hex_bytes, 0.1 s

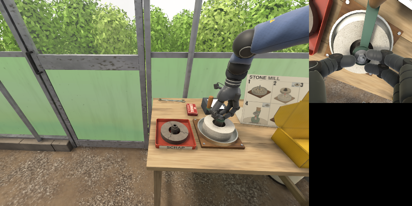R 339 409 507, 1 100 -1, 93 0 37, 18, tips 0 -21 159, 15 19 160, -15 19 160. Base. Head 7 32. Camera 1332, 0 54 84, 100 0 0

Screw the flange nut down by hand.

8067FD8038077FE8F4E5B80081F8008007DD8018007DB7FF800800800800800
